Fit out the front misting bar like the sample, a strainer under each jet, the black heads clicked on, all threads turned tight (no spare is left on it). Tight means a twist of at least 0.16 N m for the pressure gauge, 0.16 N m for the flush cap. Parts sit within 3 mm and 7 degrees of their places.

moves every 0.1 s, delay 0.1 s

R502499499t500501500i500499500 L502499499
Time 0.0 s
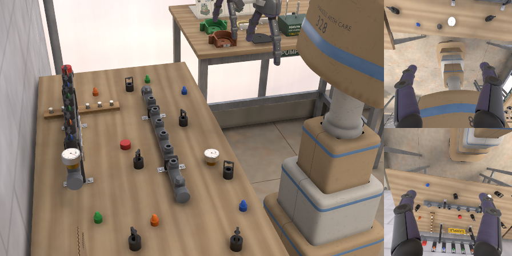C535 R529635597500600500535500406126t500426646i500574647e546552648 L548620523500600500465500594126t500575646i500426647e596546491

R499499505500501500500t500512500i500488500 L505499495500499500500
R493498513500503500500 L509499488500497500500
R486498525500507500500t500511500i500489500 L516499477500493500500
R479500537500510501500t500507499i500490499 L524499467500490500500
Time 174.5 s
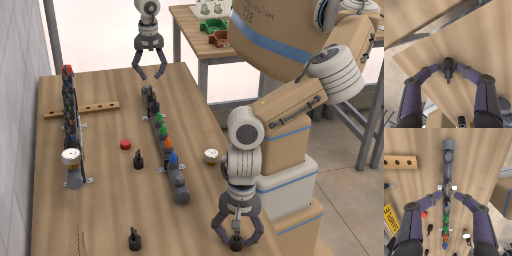C535 R471670590500600500597500524024t500479646i500520647e469578639 L530703439500600501401500516032t500524646i500476647e573603455

R516476538 Lt500495500i500506500
R517487542 Lt500495500i500506500
R516496539 L500496502t500497499i500506498
R512499530 L500490501t500491497i500515494
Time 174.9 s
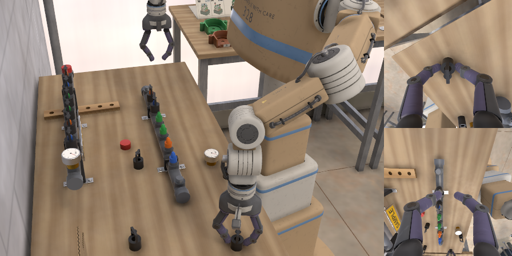C535 R478664606500600499597500524024t500479646i500520647e470575656 L530703439500600501401500516026t500521647i500479648e573603455

R508499519 L500480501t500485494i500524490
R505499510 L501467502500499500500t500483493i500524489
L499457505t500482493i500524490
L491455517500497500500
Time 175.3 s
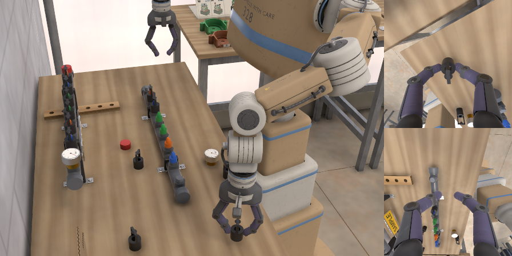C535 R480664611500600500597500524024t500479646i500520647e471575660 L529690440500600500401500516024t500521646i500481646e576595454

L483461531500495500500t500483494
L476476542500493499500
L472489548500491499500
L471497551500491499500
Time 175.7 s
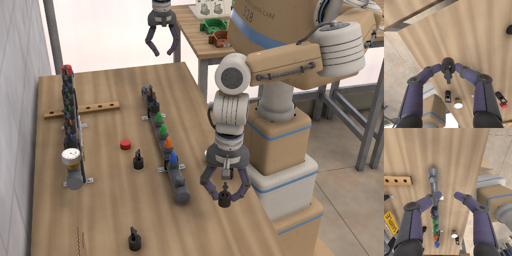C535 R480664611500600500597500524024t500479646i500520647e471575660 L519679456500600500400500505023t500520646i500480646e570590457

L470498553501491500500e465494523
L471499552501491500500e465494526
L472498551500491500500e465501528
L472499550500491500500e466506530
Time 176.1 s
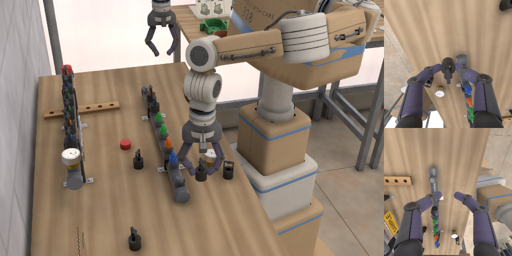C535 R480664611500600500597500524024t500479646i500520647e471575660 L506679478501600500400501492023t500520646i500480646e555589468

L472499550501491501500e467501535
L474499546501492501500e471498536
L477498540500493501500e475501535
L483499530500495500500e481503529
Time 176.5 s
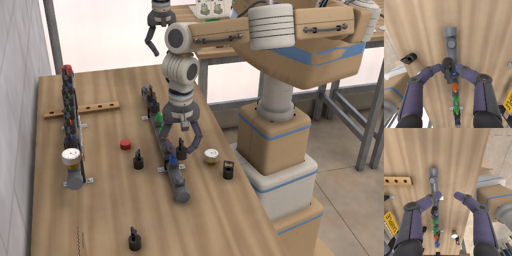C535 R479664611500600500597500524024t500479646i500520647e471575660 L494679499500600500402500480023t500520646i500481646e542589483

L490499519500497500500
L496499509
L500499502500499501500
hold
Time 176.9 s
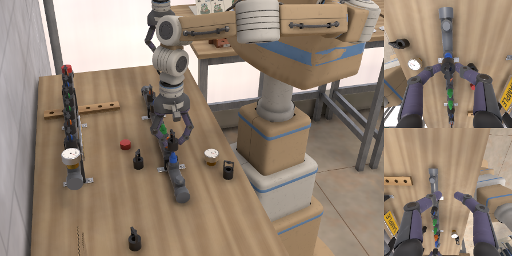C535 R479664611500600500597500524024t500479646i500520647e471575660 L491679504500600500403500476023t500520646i500480646e539590488

hold
hold
hold
L503498499
R502498499
